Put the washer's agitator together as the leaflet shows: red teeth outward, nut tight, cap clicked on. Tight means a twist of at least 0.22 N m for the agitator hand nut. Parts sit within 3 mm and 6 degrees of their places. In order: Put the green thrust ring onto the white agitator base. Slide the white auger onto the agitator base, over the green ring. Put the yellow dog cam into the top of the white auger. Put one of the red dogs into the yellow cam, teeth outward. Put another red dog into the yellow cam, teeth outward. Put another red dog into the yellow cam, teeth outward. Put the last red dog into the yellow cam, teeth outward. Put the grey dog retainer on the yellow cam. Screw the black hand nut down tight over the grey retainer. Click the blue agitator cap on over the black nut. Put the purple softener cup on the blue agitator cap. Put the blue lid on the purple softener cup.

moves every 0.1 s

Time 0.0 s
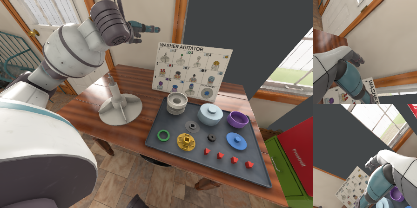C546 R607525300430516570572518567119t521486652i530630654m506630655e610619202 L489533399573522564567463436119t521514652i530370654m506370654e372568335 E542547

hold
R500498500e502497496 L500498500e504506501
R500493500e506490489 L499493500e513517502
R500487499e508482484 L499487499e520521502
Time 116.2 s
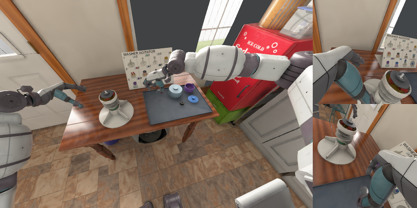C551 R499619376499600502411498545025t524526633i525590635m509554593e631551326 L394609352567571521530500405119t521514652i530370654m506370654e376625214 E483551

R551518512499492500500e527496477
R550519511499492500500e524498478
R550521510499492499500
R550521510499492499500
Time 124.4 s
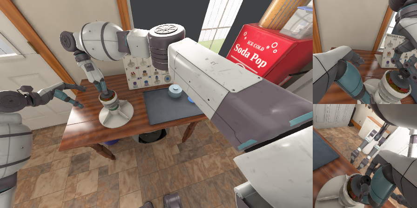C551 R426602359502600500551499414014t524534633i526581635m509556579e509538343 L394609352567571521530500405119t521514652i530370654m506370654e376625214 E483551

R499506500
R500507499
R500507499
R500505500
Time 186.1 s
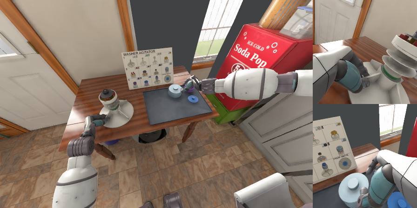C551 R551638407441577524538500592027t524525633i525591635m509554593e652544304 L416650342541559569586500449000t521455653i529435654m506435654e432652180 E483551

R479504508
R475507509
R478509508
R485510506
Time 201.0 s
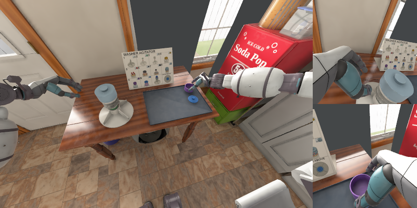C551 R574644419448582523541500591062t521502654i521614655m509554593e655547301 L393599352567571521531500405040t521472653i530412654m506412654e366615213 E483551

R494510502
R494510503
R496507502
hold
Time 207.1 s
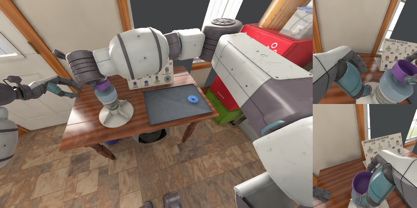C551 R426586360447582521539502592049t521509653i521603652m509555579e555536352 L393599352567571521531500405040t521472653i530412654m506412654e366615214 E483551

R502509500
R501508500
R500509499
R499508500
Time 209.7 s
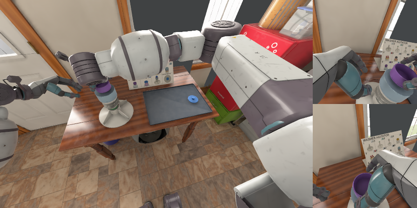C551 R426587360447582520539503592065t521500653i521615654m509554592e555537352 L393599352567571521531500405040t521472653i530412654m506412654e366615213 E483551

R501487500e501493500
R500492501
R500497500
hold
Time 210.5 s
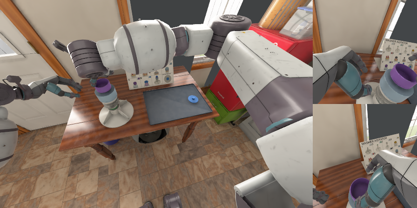C551 R431580359447582519539503592060t521503653i521613654m509554592e560534352 L393599352567571521531500405040t521472653i530412654m506412654e367615213 E483551

R549503503500500501500t500509499i500490497e550500496
R554511506t501510494i501490492e557506493
R554516507t502511486i502490487e559509490
R552517508501500501500t503511482i503491484e558509486
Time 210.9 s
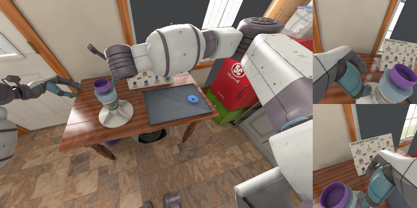C551 R455584362446581520539503592035t523519643i523596643m509554592e583535349 L393598352567571522531500405040t521472653i530412654m506412654e366615213 E483551

R552519508i502491489e558510483
R552519508t501507494i502491495e558508480
R553521508500499500500t500507498i501497499e558511475
R552520509t499504499i500496499e557509472
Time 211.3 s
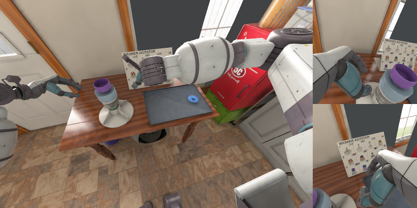C551 R478593366445581520538502593022t524528634i525587635m509554592e608539341 L393599352567571522531500405040t521472653i530412654m506412654e366615213 E483551

R552521509500500501500t500505500i500496500e554507469
R551521508t500497500i500496500e553507466
R551521508501500501500t501500499i501495499m500500497e551507463
R552521509t500501500i500499500m500500501e548505461
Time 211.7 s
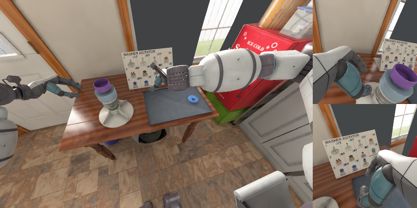C551 R500602370444580521538502593019t524529633i526582635m509554591e631542326 L393599352567571521531500405040t521472653i530412654m506412654e366614213 E483551

R552522509t500504500i500501500m500500501e546505459
R551521509501500501500t499500500i500501500e542501458
R551523509t500502500i500501500
R551523509501500501500
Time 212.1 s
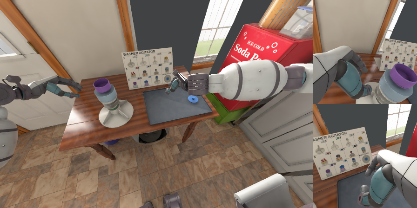C551 R522611374443579522538501593017t524531633i526583635m509554593e649543309 L393599352567571522531500405040t521472653i530412654m506412654e366615213 E483551

R551522509
R550523509500500501500
R550523509500500501500
R550524509501500501500
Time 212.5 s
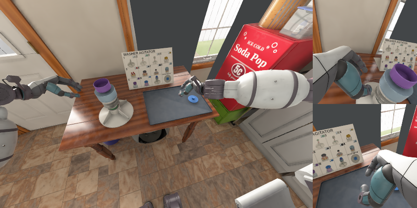C551 R543621378442579522537501593016t524533633i526583635m509554593e661543292 L393599352567571522531500405040t521472653i530412654m506412654e366615213 E483551

R551524510
R550524510501500501500
R549525510
R549526510
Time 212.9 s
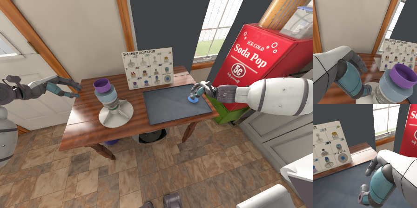C551 R565632383441578523537501593016t524533633i526583635m509554593e667542280 L393599352567571521531500405040t521472653i530412654m506412654e366615214 E483551

R549526511501500501500
R546528511
R541529510
R529525509
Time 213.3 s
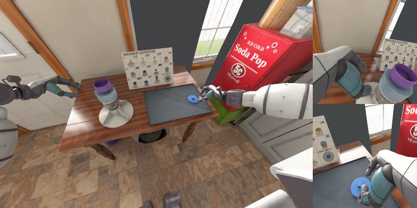C551 R582642387440577523536501593016t524533633i526583635m509554593e668541276 L393599352567571521531500405040t521472653i530412654m506412654e366615214 E483551

R517520507501500500500
R506511504
hold
R500499501
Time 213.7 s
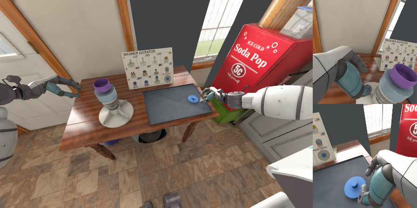C551 R586648389440577523536500593016t524533633i526583635m509554593e668543277 L393599352567571521531500405040t521472653i530412654m506412654e366615213 E483551

hold
hold
hold
R490503503
R480506507
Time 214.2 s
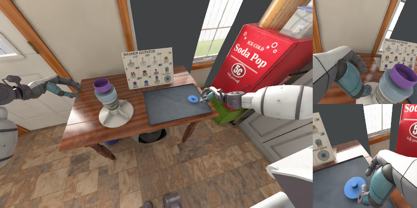C551 R585648389440577523536500593016t524533633i526583635m509554593e667543278 L393599352567571521531500405040t521472653i530412654m506412654e366615214 E483551

R477510508
R481511508
R486511505
R491510503
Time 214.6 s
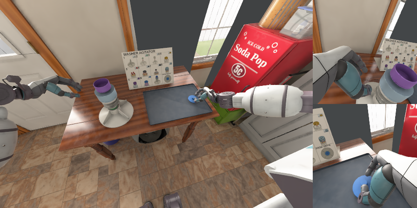C551 R577652392440577523536500593016t524533633i526583635m509554593e664547285 L393599352567571521531500405040t521472653i530412654m506412654e366614213 E483551

R493510502
R493509502
R495506502
hold
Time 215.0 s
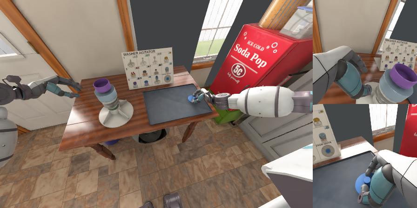C551 R574656393440577523536500593016t524533633i526583635m509554593e662550289 L393599352567571521531500405040t521472653i530412654m506412654e366614213 E483551

hold
hold
hold
Rt500501500i500499500
Rt500505500i501496500
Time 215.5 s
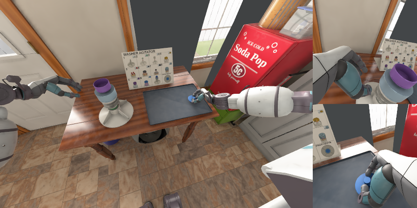C551 R574656393440577523536500593016t524533633i526583635m509554593e662550289 L393599352567571521531500405040t521472653i530412654m506412654e366615213 E483551

hold
Ri500496501
Ri500496501
Rt500501500i500495500
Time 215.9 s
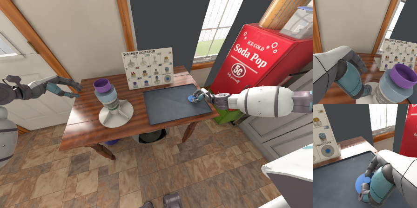C551 R574656393440577523536500593009t524537633i526578636m509554593e662550289 L393599352567571521531500405040t521472653i530412654m506412654e366615213 E483551

Rt500502500i501494500
Rt500499499i500499499
Rt500501498i500498498m500500498
Rt501504497i501496497m500499496
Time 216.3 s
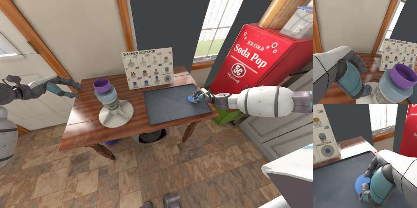C551 R574656393440577523536500593008t524537633i526576635m509554592e662550289 L393599352567571521531500405040t521472653i530412654m506412654e366615213 E483551

hold
Rt501505499i501495499m500500496
Rt500505499m500500496
Rm500500496
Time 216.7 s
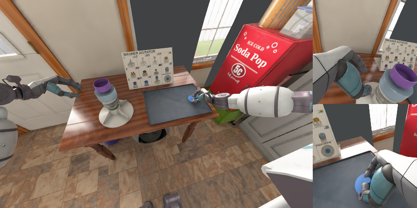C551 R574656393440577523536500593006t525538632i527575635m509554588e662550289 L393599352567571521531500405040t521472653i530412654m506412654e366615213 E483551

Rt500506499i501494498m500500496
R500498500m500500496
R497491499
R492482498m500500497
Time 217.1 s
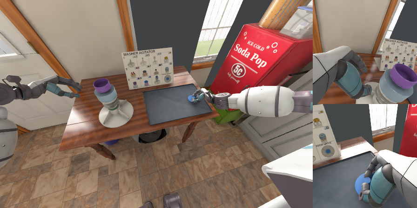C551 R573655393440577523536500593006t524538633i527575636m509554582e662549288 L393599352567571521531500405040t521472653i530412654m506412654e366615213 E483551

R480473496
R467468494m500501498
R458468492
R455469491m500502499e494497512
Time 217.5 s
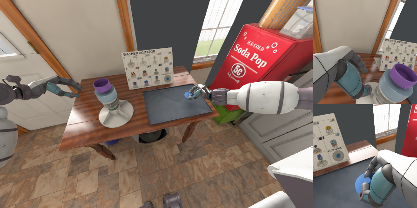C551 R561642391440577524536500593006t524538633i527575636m509555580e662547289 L393599352567571521531500405040t521472653i530412654m506412654e366615214 E483551

R453471490e491497517
R453471491
R452472490
R452472490
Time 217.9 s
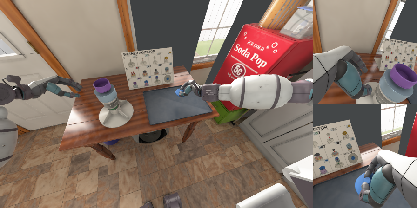C551 R541629386440577524537500593007t524538633i527575636m509556579e657547296 L393599352567571521531500405040t521472653i530412654m506412654e366614213 E483551

R452473490
R452474490e478502529
R451474490e475500532
R451473491e472501533
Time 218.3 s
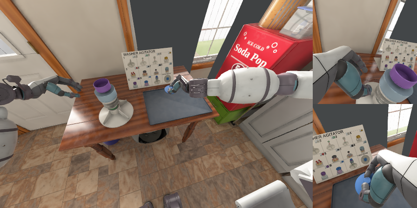C551 R520618382440577524537500593007t524538633i527575636m509556579e648548308 L393599352567571521531500405040t521472653i530412654m506412654e366614214 E483551

R451474490e470501533
R451475490e466500534
R450475490e463499535
R451476490e460499534
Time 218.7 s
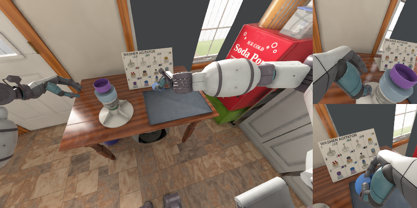C551 R499607377440576524536500593007t524538633i527575636m509556579e634548323 L393599352567571521531500405040t521472653i530412654m506412654e366615214 E483551

R450475490e458498533
R450476490e454496532
R450477490e451495531
R450477490e450492529
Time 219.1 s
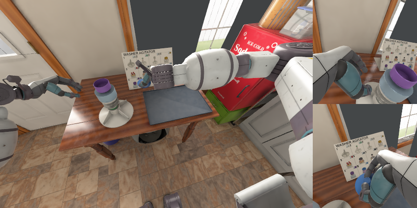C551 R480598373440576524536500593007t524538633i527575636m509556579e615547337 L393599352567571521531500405040t521472653i530412654m506412654e366615214 E483551

R450478489e448493526
R449477490e446493523
R450479490e446492520
R449479489e444492517
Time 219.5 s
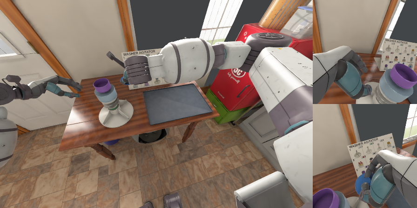C551 R456587368440576523536500593007t524538633i527575636m509556579e592543347 L393598352567571521531500405040t521472653i530412654m506412654e366614214 E483551

R448481489e443492514
R448484489e443493511
R450490489t502506498e445496508
R454497490e450500505
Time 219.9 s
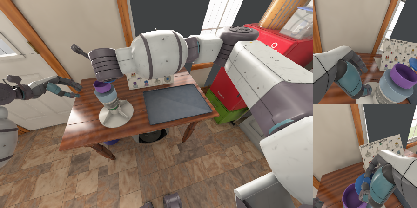C551 R437581364440577523536500593007t524538633i527575636m509556579e568541352 L393599352567571521531500405040t521472653i530412654m506412654e366615214 E483551

R467505493e464504502
R481510496501500500500
R494509498
hold
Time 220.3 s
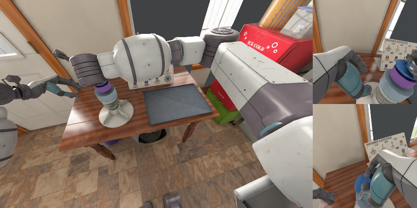C551 R424583361441577524536500593007t525538633i527575636m509556579e557542352 L393599352567571521531500405040t521472653i530412654m506412654e366614213 E483551

R501499500
hold
R499500500499500499500
R500500500497500494500
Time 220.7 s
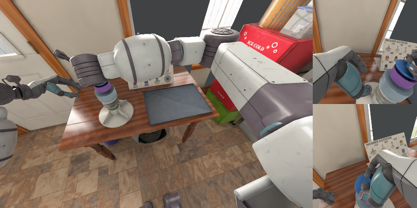C551 R424583361440577524536500593007t525538633i527575636m509556579e557542352 L393598352567571521531500405040t521472653i530412654m506412654e366614213 E483551

R501500500496500490500
R501501499497500492500
R501503500
R501503500
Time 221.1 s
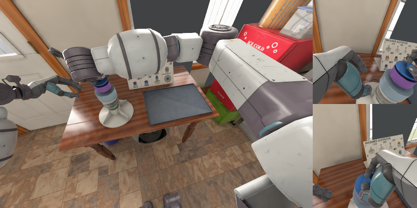C551 R425584360449583520537500593007t525538633i527575636m509556579e554540352 L393599352567571521531500405040t521472653i530412654m506412654e366614214 E483551

R501503500
R499502501
R497501501
R498501500501500503500e502501500
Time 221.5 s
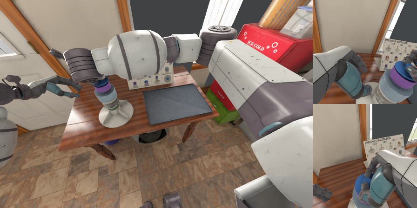C551 R425585361449583520537500593007t525538633i527575636m509556579e553541352 L393598352567571521531500405040t521472653i530412654m506412654e366614213 E483551

R501502499503500506500e508504500
R503503499503500507500
R503503499502500506500
R501505500
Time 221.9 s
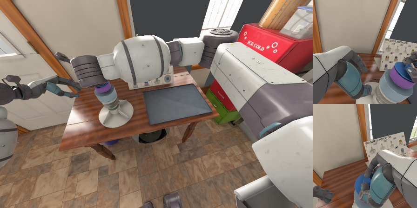C551 R425586360442578523537500593007t525538633i527575636m509556579e556543352 L393598352567571521531500405040t521472653i530412654m506412654e366614213 E483551

R499507500
R498509500
R498510500
R498514501500500500500e497506499
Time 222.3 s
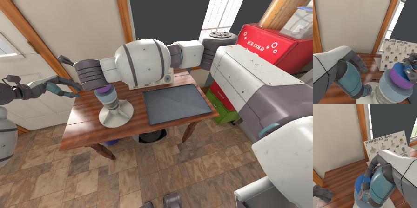C551 R424588361441577523536500593007t526538632i527574635m509556579e557545352 L393598352567571521531500405040t521472653i530412654m506412654e366615214 E483551

R498517501e498506499
R498519501t498505499e498508499
R497523501e496511499
hold
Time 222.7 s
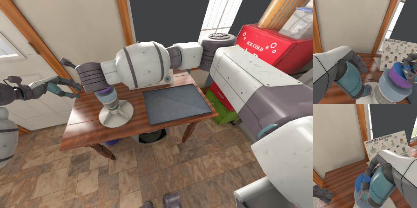C551 R424589362440576524536499593006t527538631i528574634m509556579e556546353 L393599352567571522531500405040t521472653i530412654m506412654e366615214 E483551

hold
R498515501
R499508501
R500502501
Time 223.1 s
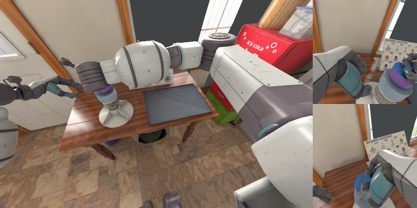C551 R424588361441577524536499593006t527539631i528574634m509556579e556546352 L393599352567571521531500405040t521472653i530412654m506412654e366615214 E483551

R501496500e503495501
R501493499e502492501
R501492499
R501494500t500504499i500496498
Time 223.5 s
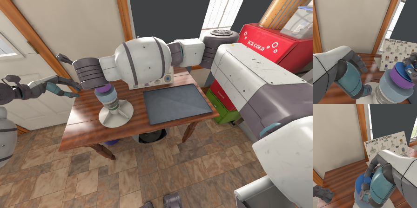C551 R425586360441577523536500593007t524538633i527574636m509556579e557543352 L393598352567571521531500405040t521472653i530412654m506412654e366614213 E483551

Rt501502500i500497499m500499501
R500500500t501502499m500499502
Rm500499503
R499499500m500500503
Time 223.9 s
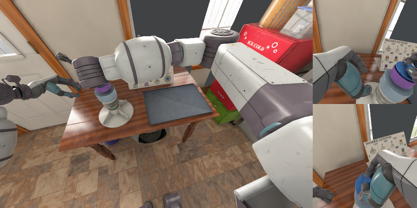C551 R425585360441577523536500593007t525537633i527575636m509555581e557543352 L393598352567571521531500405040t521472653i530412654m506412654e366614213 E483551

R499496500500500502500
R498493500500500503500
R499495501
R499498501
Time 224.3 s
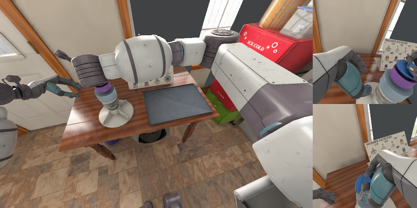C551 R424583361439576523536501593007t525537633i527575636m509555583e557543352 L393598352567571521531500405040t521472653i530412654m506412654e366614214 E483551

hold
hold
R500502500498500495500
R500503500497500490500
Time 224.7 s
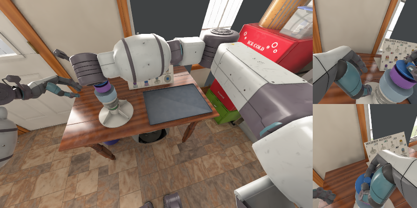C551 R424584361443579522537501593007t525537633i527575636m509555583e556543352 L393598352567571521531500405040t521472653i530412654m506412654e366614213 E483551

R499503500498500492500m500500501
R499504499499500496500
R501504500
R501503500e501498500
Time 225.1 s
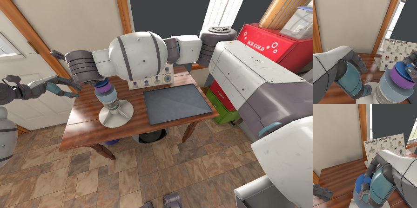C551 R424585361447582521537500593007t525537633i527575636m509555584e554541352 L393599352567571521531500405040t521472653i530412654m506412654e366615213 E483551

R499502501
R497501501500500501500
R499502500501500503500
R501502500503500506500
